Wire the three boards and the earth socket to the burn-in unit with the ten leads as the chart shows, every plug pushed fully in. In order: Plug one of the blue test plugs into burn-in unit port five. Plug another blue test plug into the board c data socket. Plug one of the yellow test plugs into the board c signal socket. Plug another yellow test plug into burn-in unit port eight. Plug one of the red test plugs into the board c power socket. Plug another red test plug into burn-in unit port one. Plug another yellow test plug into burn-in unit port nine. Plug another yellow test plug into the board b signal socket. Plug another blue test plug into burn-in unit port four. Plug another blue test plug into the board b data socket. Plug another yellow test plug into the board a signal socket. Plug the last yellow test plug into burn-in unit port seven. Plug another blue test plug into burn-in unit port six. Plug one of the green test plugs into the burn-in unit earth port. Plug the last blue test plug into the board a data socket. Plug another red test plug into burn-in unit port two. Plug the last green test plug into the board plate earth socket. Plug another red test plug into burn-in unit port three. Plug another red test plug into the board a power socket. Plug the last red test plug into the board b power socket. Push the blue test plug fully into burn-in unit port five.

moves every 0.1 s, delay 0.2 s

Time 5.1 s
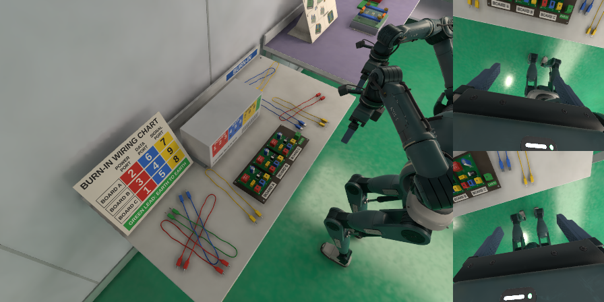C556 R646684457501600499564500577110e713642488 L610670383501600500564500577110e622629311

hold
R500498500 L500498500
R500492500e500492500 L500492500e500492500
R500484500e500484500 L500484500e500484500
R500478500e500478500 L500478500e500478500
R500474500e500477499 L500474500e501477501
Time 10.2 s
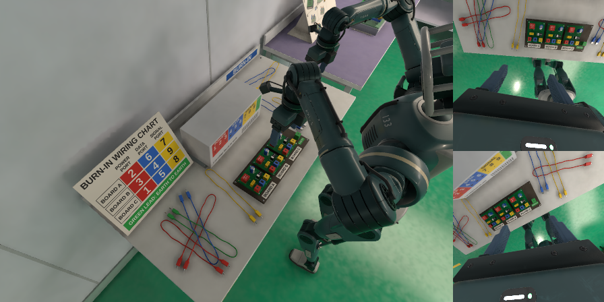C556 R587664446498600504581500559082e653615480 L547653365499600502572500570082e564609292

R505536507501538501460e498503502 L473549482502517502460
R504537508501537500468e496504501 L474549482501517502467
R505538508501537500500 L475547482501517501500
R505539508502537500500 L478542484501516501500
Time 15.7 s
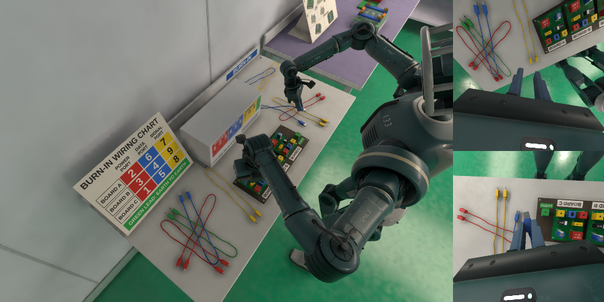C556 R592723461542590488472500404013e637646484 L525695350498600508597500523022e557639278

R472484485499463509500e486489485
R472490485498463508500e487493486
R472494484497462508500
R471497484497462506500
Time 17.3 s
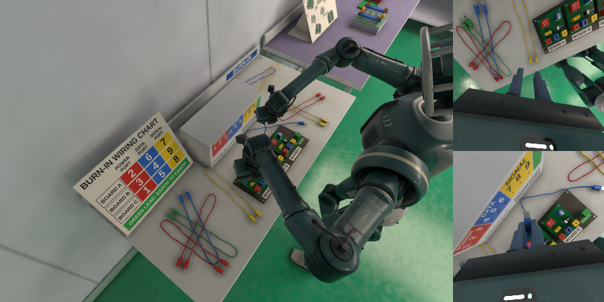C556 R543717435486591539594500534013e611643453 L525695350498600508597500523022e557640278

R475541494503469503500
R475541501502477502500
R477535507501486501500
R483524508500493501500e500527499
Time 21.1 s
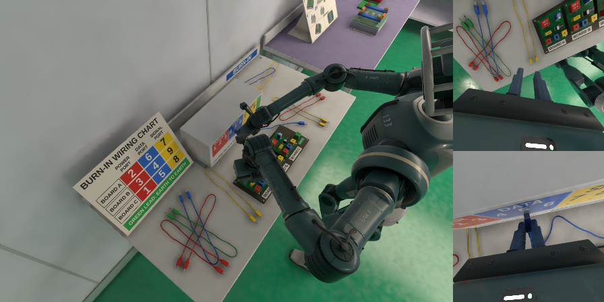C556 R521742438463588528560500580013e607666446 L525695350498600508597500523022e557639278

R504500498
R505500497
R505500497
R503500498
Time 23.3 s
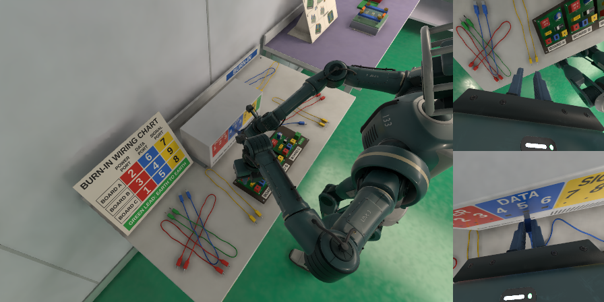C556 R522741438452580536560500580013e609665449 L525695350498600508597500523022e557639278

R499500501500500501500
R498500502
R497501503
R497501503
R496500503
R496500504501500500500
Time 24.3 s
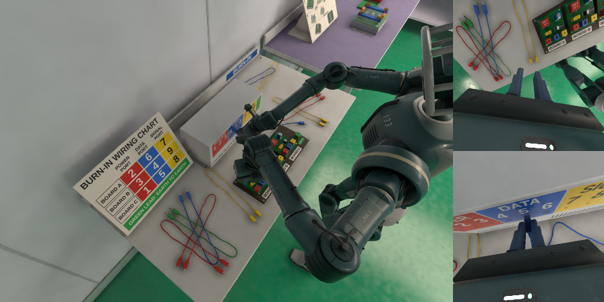C556 R520742440452580536560500580013e608666448 L525695350498600508597500523022e557639278

R492500507
R491500508
R489501510
R489501510
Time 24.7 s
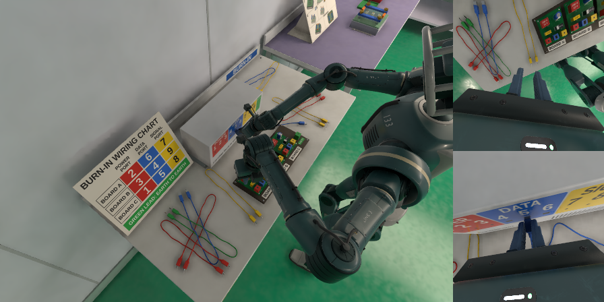C556 R520741440452580536560500580013e608666448 L525695350498600508597500523022e557639278

R499501501500500500500
R499501501501500501500
hold
hold
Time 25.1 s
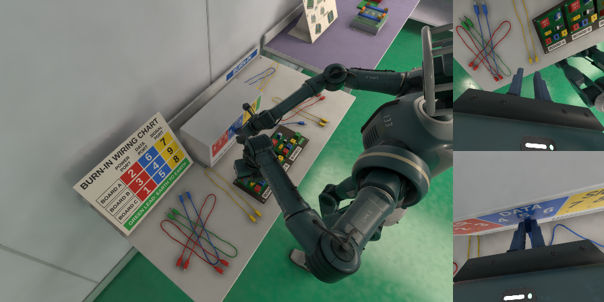C556 R519742440452580536560500580013e608667447 L525695350498600508597500523022e557639278

hold
hold
R499500502500499501500
R499500502501499502500
R499500502501500501510
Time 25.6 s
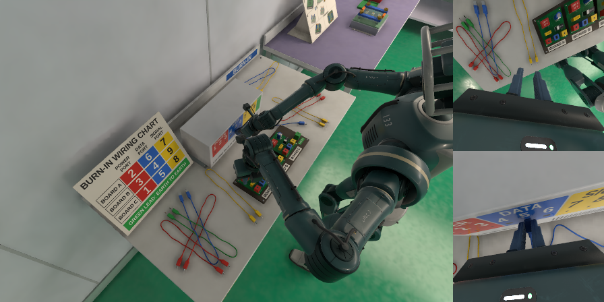C556 R519742440451579537560500580013e608667447 L525695350498600508597500523022e557639278

R499500502501500501509
hold
R500500500500500500500
R501498499
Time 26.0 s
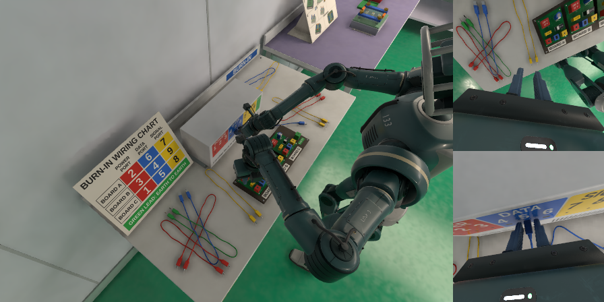C556 R518741441450579537560500580023e608666448 L525695350498600508597500523022e557639278

R504492497
R508482495500501500500
R515467494500505500500
R522455495500510499500
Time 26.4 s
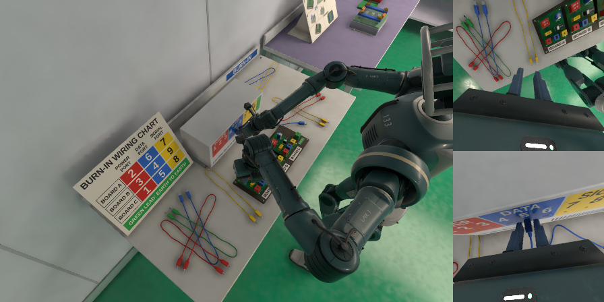C556 R519740441450579537560500580022e608665449 L525695350498600508597500523022e557639278

R528453500498519497500
R534459506495527495500
R537470511492533493500
R538480515490535493500
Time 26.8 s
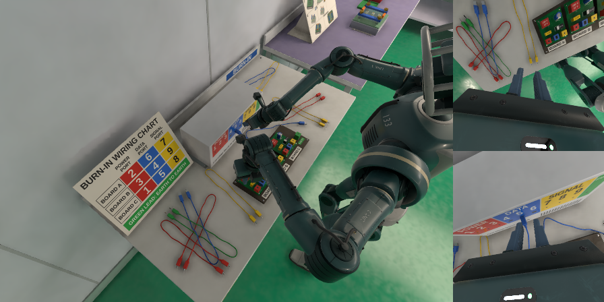C556 R529722439460580544575500567022e610653453 L525695350498600508597500523022e557639278

R539488516488536494500
R539492516486536495500
R540496517487536497500
R541498518489536499500
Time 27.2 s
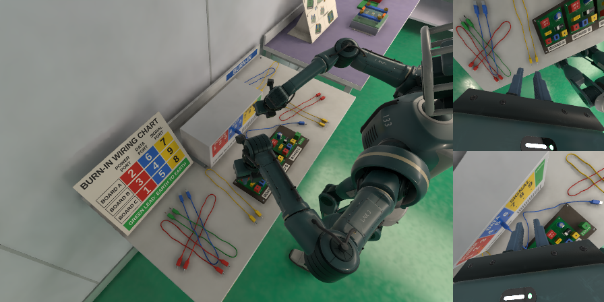C556 R545713445490589543597500523022e613647458 L525695350498600508597500523022e557639278

R543499517493537500500
R543499517496537500500
R543500517501537498500
R543501518504537496500
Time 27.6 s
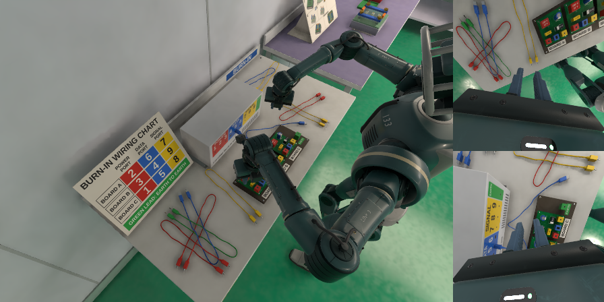C556 R563712452510595531596499471022e621647469 L525695350498600508597500523022e557639278

R543504518507537494500
R542506517509536491500e510494508
R541512516508535489500e506496505
R538517516507534488500e507505507
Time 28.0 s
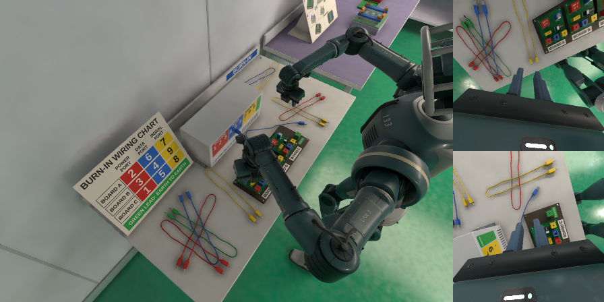C556 R579713458528592527572499431022e628647478 L525695350498600508597500523022e557639278

R536528515505533488500e507519509
R533537513504531489500e509526510
R527547511502527492500e509530509
R521551508501523496500
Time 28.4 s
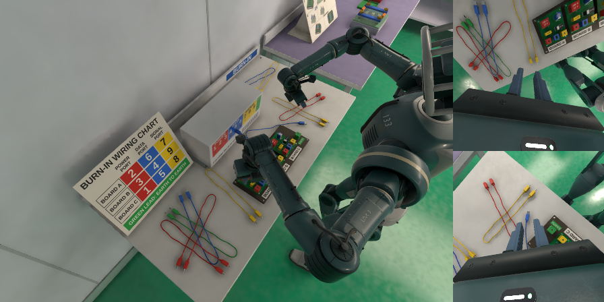C556 R597722465556582513524499403022e632649481 L525695350498600508597500523022e557639278

R515550505500516498500
R508543503500509499500
R503530501500504500500
R501518500
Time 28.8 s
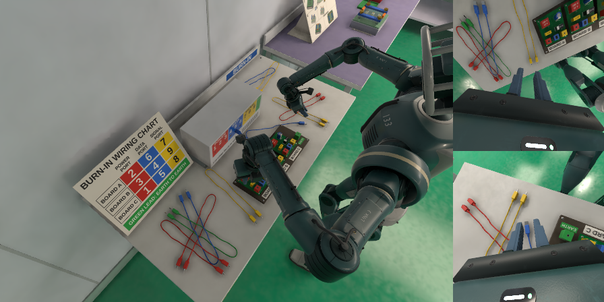C556 R605743468563577496494499400022e635662484 L525695350498600508597500523022e557639278

R500508500
hold
hold
hold
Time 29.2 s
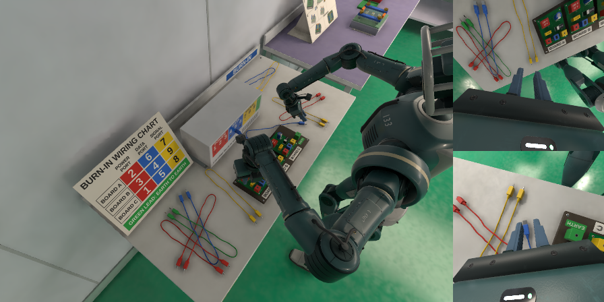C556 R606750469563578495492499400022e634668483 L525695350498600508597500523022e557639278

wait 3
R500506504
R500513508500501501500
R500520509
R500523508501501501500
R500522504
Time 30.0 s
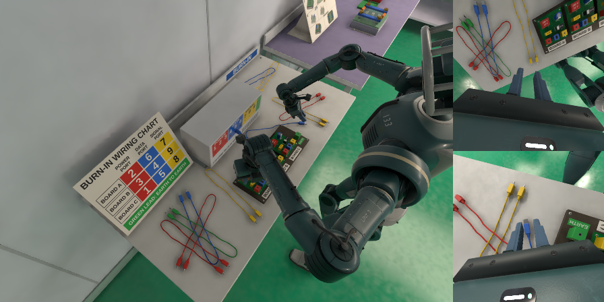C556 R606752470562578494492499400022e634669482 L525695350498600508597500523022e557639278

R500517502
R500512500
R499507500
hold
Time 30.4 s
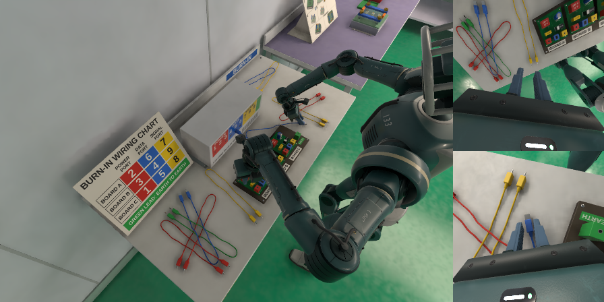C556 R606760472562578494491500400022e633675480 L525695350498600508597500523022e557639278

R500501500
R500500500500500501478
hold
R500500501500500500500
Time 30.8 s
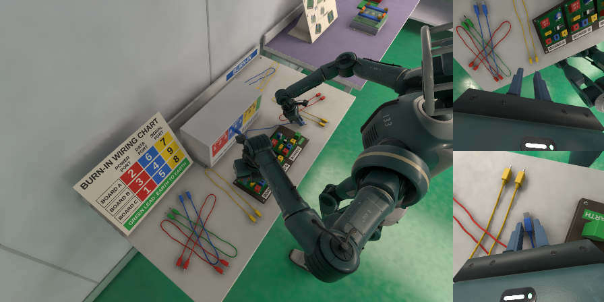C556 R606763472562579495491500400022e633676479 L525695350498600508597500523022e557639278

R500500500
hold
hold
hold
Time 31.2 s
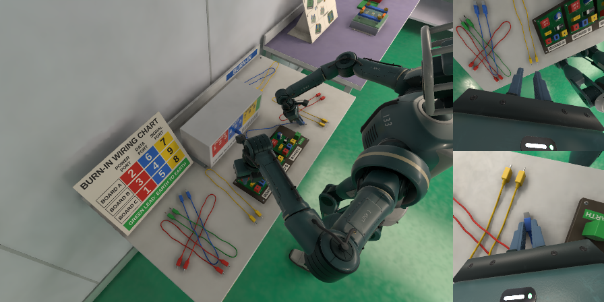C556 R606763472561579495491500400013e633676479 L525695350498600508597500523022e557639278

R500491500
R499480499
R496463498500499500500
R493451495500498500500
R488443492500497501500
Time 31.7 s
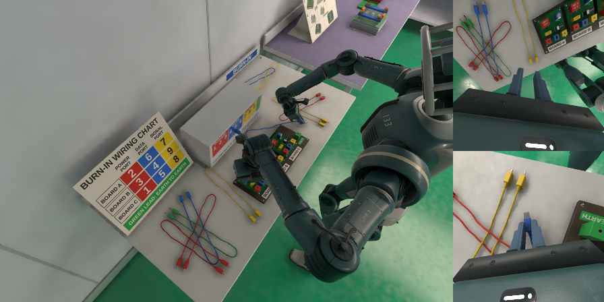C556 R606759472561579495491500400013e634674481 L525695350498600508597500523022e557639278

R484442489500495501500
R480443487500493503500e492465496 Le500501500
R478445485500491505500
R477446484499488508500
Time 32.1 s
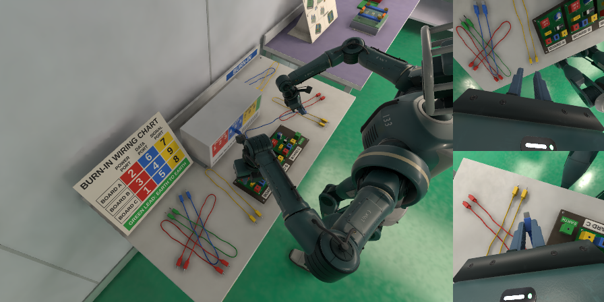C556 R602739470560580497495500400013e634661483 L525695350498600508597500523022e557639278

R477448485498486512500
R477455485497483518500
R477462485495480524500
R476473485492479527500
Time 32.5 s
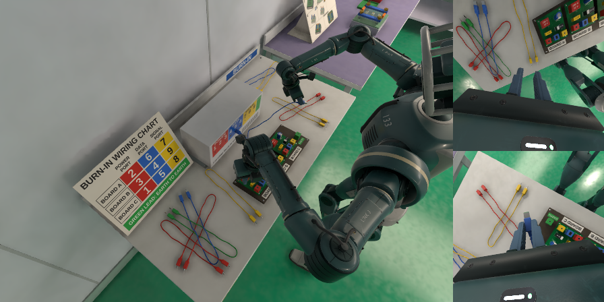C556 R591713463549587506513500401013e633646481 L525695350498600508597500523022e557639278

R475482484489480529500
R475491483486481529500
R475498481483482529500
R477507479481483528500
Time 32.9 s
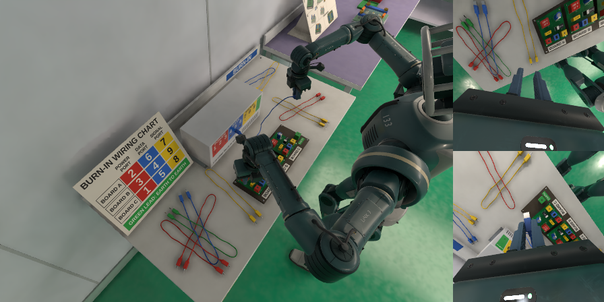C556 R582702457517598507538500408013e641639486 L525695350498600508597500523022e557639278

R482515477480484527500
R491526474479485525500e531540515
R501536472479486523500
R511543473480488519500
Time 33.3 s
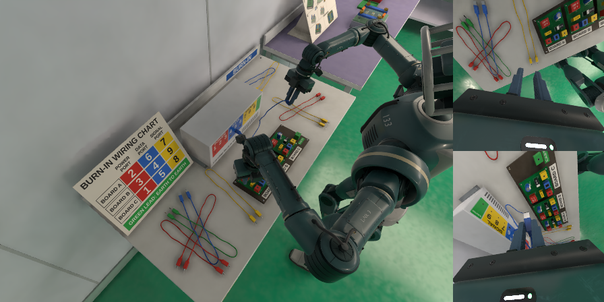C556 R571703447473594478563500422013e653650493 L525695350498600508597500523022e557639278

R517548475483490515500
R520552478486493511500
R520553481489495509500
R516548487492496506500
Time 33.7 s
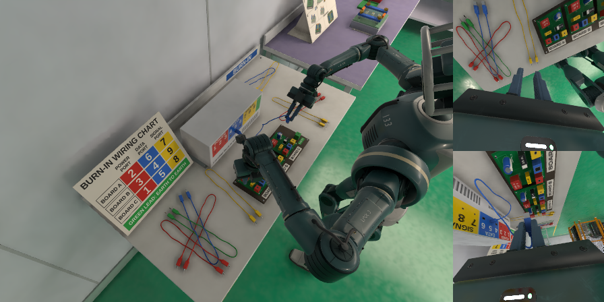C556 R573717437456575451575500434013e666669496 L525695350498600508597500523022e557639277

R511541492495498503500
R505529496498499501500
R502518498
R501508499
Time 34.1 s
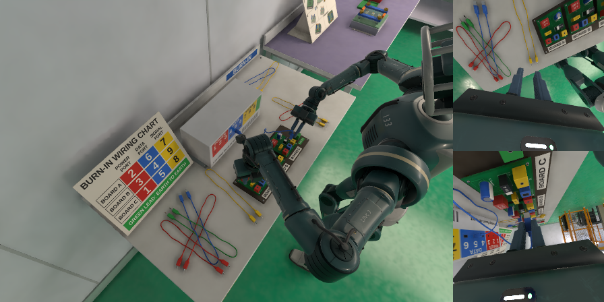C556 R581740430452561437579500439013e673684493 L525695350498600508597500523022e557639277

R501503500500500500500
hold
hold
hold
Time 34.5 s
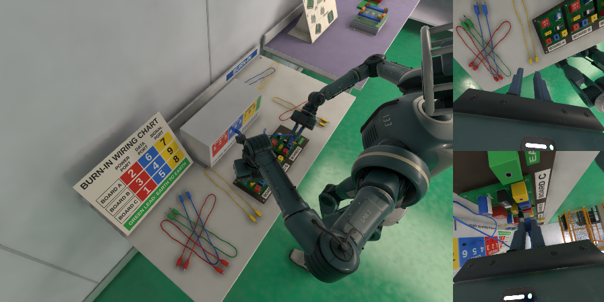C556 R582744429452561437580500440013e673687492 L525695350498600508597500523022e557639278

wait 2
R500501499
R499503499
R499505499
R500506499499500501500
R500506499
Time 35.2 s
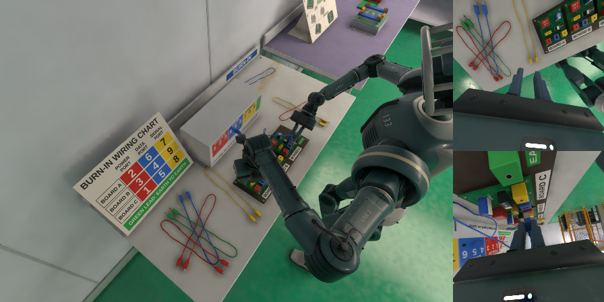C556 R582745429452561437580500440013e673687492 L525695350498600508597500523022e557639278

R500505500
R500505500
R500505500
R500505500
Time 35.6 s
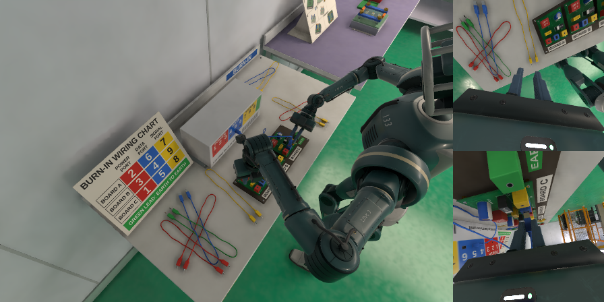C556 R582748429451560436580500440013e673689491 L525695350498600508597500523022e557639278

R500506500
R500507500501499499500e496499500
R500508500
R500509500502500499500
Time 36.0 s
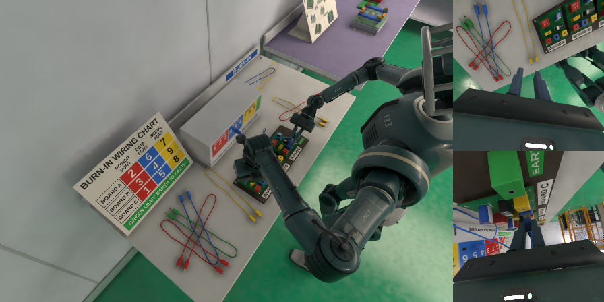C556 R582749429451559436580500440013e673690491 L525695350498600508597500523022e557639278

R500510500
R500511500
R500512500
R500509500
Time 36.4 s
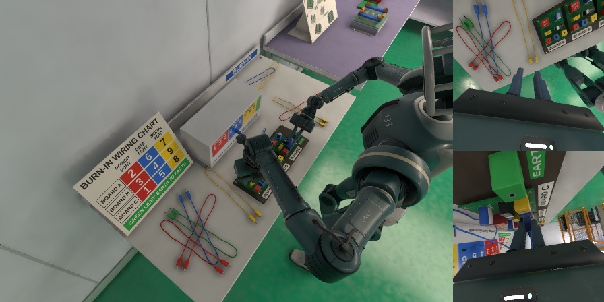C556 R582750429451560436580501440013e672690491 L525695350498600508597500523022e557639278

hold
hold
R500505500
R500501500501500498510
R500501500501500498509
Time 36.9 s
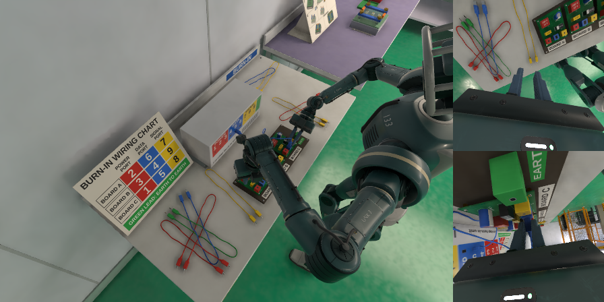C556 R582751429451560436580501440013e673691491 L525695350498600508597500523022e557639278

hold
hold
R501498501
R503492505
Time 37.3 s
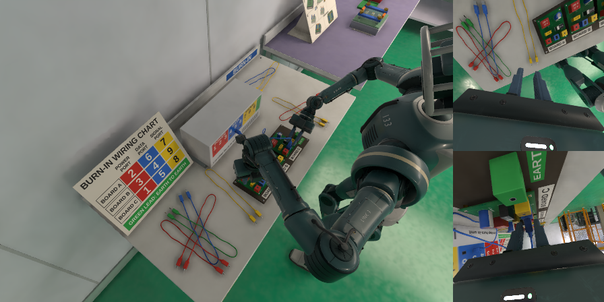C556 R582751429452561437580500440022e672690491 L525695350498600508597500523022e557639278

R507484510501501500500
R512469515503502498500
R517457519506504495500
R518450518510508492500
